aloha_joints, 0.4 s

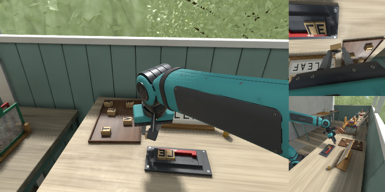R joints -48 -14 118 -9 54 24, 437 370 82, 35 19 -92, -46 89 0, 33. Camera -29 231 475, 83 28 -48, 32 -95 0
[-0.833, -0.245, 2.061, -0.163, 0.948, 0.422, 0.30]

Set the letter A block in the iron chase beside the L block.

[-0.895, -0.240, 2.056, -0.382, 1.145, 1.170, 0.21]
